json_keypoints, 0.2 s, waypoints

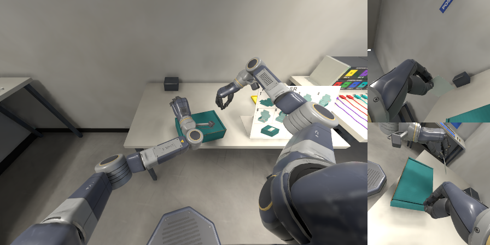R 559 -363 938, -8 -1 -100, 28 96 -4, 0, tips 14 40 124, 21 49 125, 4 49 125, -13 51 122, -28 53 110. L 602 -127 977, 86 7 -50, -50 -3 -86, 0, tips 15 -41 124, 21 -53 125, 4 -53 125, -12 -49 121, -28 -51 109. Base. Camera 110 -22 1391, 65 -17 -75, -25 -97 0
{"right": {"points": [568.7, -360.9, 1057.5, 556.2, -372.2, 938.3, 561.9, -353.1, 937.5], "thumb": [13.8, 39.6, 123.6], "index": [21.4, 48.8, 125.1], "middle": [3.7, 49.3, 124.8], "ring": [-12.7, 51.0, 121.8], "little": [-27.9, 53.0, 109.6]}, "left": {"points": [498.2, -135.5, 1037.6, 596.6, -127.2, 968.7, 606.6, -126.5, 986.0], "thumb": [15.4, -41.5, 123.6], "index": [20.5, -52.8, 124.5], "middle": [4.2, -53.1, 125.0], "ring": [-12.0, -49.2, 121.0], "little": [-27.6, -50.6, 109.4]}, "base": [0.0, 0.0, 0.000]}

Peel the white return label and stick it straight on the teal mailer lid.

{"right": {"points": [568.7, -360.8, 1057.4, 556.2, -372.2, 938.2, 561.9, -353.0, 937.5], "thumb": [14.3, 42.9, 122.7], "index": [21.6, 50.5, 125.0], "middle": [4.2, 49.2, 124.7], "ring": [-12.7, 51.2, 121.7], "little": [-27.9, 53.4, 109.6]}, "left": {"points": [468.4, -177.0, 1038.9, 566.9, -171.2, 969.8, 576.9, -170.8, 987.1], "thumb": [17.0, -48.6, 121.3], "index": [20.2, -47.2, 122.4], "middle": [3.7, -50.9, 123.4], "ring": [-12.0, -49.0, 120.8], "little": [-27.5, -51.3, 109.4]}}
